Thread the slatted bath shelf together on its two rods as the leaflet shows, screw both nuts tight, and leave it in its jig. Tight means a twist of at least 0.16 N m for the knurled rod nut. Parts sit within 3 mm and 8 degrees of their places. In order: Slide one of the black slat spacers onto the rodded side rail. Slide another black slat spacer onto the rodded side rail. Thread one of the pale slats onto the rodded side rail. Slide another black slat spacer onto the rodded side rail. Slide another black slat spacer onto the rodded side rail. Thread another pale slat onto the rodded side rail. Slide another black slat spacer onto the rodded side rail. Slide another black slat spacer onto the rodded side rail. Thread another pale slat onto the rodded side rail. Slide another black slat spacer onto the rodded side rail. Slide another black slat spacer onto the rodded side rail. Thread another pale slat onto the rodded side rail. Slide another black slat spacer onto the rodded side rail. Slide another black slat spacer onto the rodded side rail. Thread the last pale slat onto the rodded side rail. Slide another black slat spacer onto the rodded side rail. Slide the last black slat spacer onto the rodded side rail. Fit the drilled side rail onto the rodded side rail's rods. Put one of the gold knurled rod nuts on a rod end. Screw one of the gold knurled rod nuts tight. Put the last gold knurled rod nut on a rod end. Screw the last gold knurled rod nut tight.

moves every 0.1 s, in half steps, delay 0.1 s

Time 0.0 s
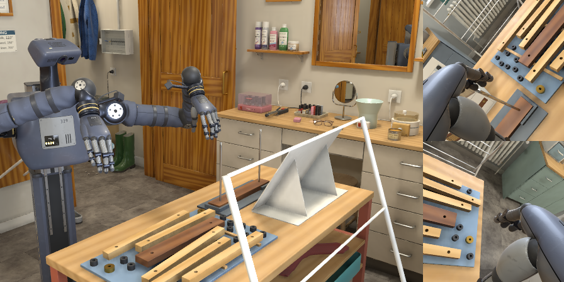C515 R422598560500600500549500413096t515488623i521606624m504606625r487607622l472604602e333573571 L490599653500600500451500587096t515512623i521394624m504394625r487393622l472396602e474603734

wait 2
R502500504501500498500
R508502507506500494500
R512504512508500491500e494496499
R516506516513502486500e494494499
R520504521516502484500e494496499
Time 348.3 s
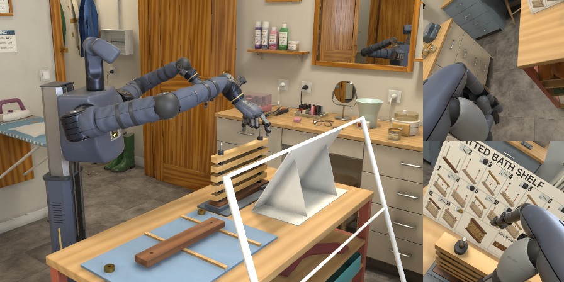C515 R542603681513597520583500444080t515500625i523594627m506597626r490540566l479539559e460568624 L494600791503600499402503518000t521456580i517453624m506456574r490460566l478461560e406584836

R434466422499500502500t500502500i500494499m500495500
R424470412496500502500t500502500i500497500m500495500
R419482404493502505500i500497500m500496500e448486403
R416492402491504508500i500501500m500499500e442488408
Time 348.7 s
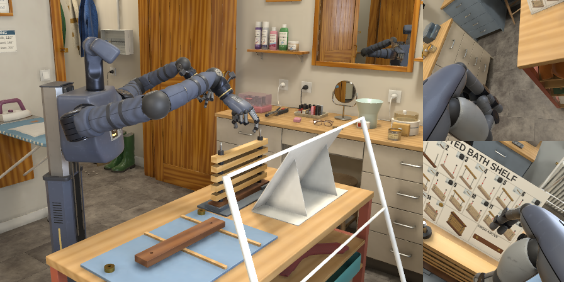C515 R528597664513597518583499444068t515506625i523589626m506590626r490540566l479539559e451565604 L494600791503600499402503518000t521456580i517453624m506456574r490460566l478461560e406584836

R414498401491504508500t500506500i500498500m500498500r500500499l500500499e437496413
R414500401491502508500t500499500i500501500r500500501l500500501e433500417
R418506399491502508500t500505500i500498500m500496500r500500499l500500499
R423516397491502508500t500498500m500499500r500500501l500500501
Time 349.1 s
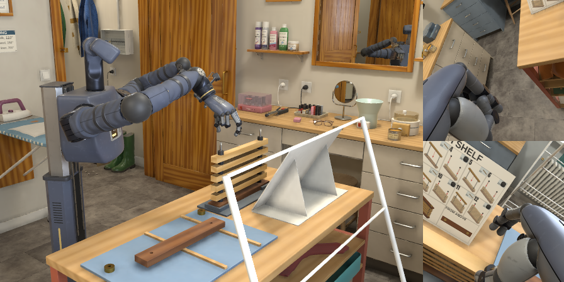C515 R510596643509599511581499442064t515508625i523588626m506587626r490540566l479539559e436565585 L494600791503600499402503518000t521456580i517453624m506456574r490460566l478461560e406584836

R436536396489504510500
R449552394489504510500
R459564395489504510500m500501500e428538444
R464568395491502508500e426536452
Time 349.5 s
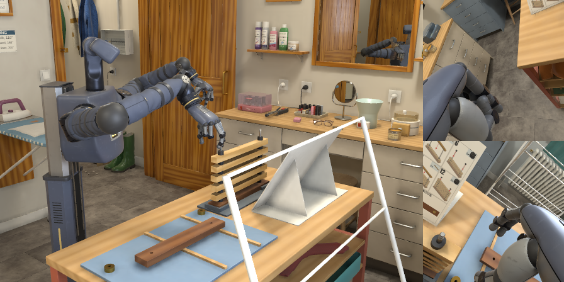C515 R497604621504600504580499440064t515508625i523587626m506586626r490540566l479539560e421572572 L494600791503600499402503518000t521456580i517453624m506456574r490460566l478461560e406584836

R465570397491502508500e427540458
R465570397491504508500e427540462
R464570398491504508500e428536469
R464570398492504507500e425532475
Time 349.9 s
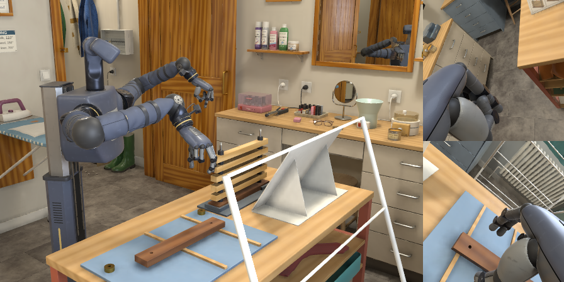C515 R489619598498600498578500438064t515507625i523587626m506587626r490540566l479539560e405580564 L494600791503600499402503518000t521456580i517453624m506456574r490460566l478461560e406584836

R465568397492502507500
R465568397490502506500
R467576406490504506500
R472582421492504507500
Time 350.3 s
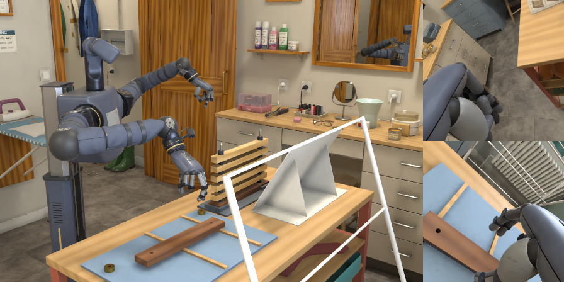C515 R482634576493599491577500437064t515507625i523587626m506587626r490540566l479539560e391587561 L494600791503600499402503518000t521456580i517453624m506456574r490460566l478461560e406585836

R483580446
R491574472
R497558489
R499540497
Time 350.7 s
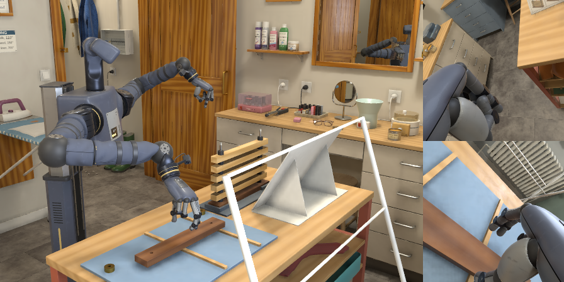C515 R478651566490599489576500436064t515507625i523587626m506587626r490540566l479539560e388590560 L494600791503600499402503518000t521456580i517453624m506456574r490460566l478461560e406585836

R499520502
hold
hold
hold
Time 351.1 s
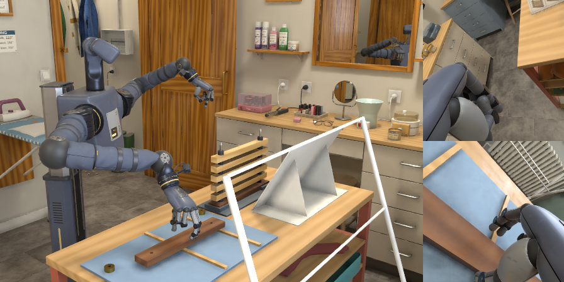C515 R478655566490599488576500436064t515507625i523587626m506587626r490540566l479539560e389591560 L494600791503600500402503518000t521456580i517453624m506456574r490460566l478461560e406585836

R500514500499502502500
R498528499496504502500
R498530499
R500520500
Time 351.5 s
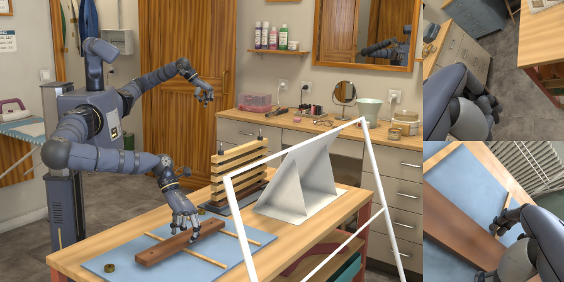C515 R478659566489599487575500434064t515507625i523587626m506587626r490540566l479539560e390591560 L494600791503600500402503518000t521456580i517453624m506456574r490460566l478461560e406585836

R499510502
hold
R500500500
Rt500502500i500498500m500496500
Rt500503500i500497500m500495500
